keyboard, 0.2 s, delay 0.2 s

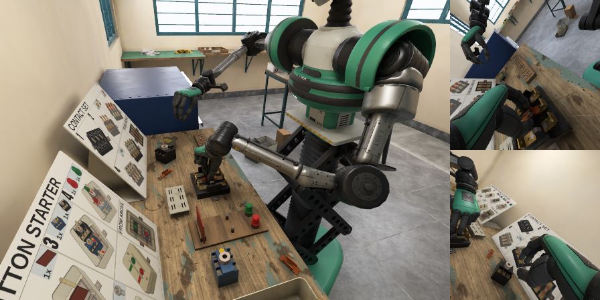R -161 353 859, -31 84 -45, -48 -54 -69, 15, tips 15 32 124, 24 62 126, 6 61 125, -10 40 66, -21 40 59. L -44 459 626, -18 98 -2, 26 3 -97, 19, tips 15 -30 124, 24 -64 125, 6 -64 125, -10 -42 56, -22 -42 51. Base. Camera 504, 1 50 86, 100 -2 0

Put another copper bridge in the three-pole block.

L> a43 r9 w16 i3 q10 j1 z7 middle 0 2 0 ring 0 0 3 little -1 0 0
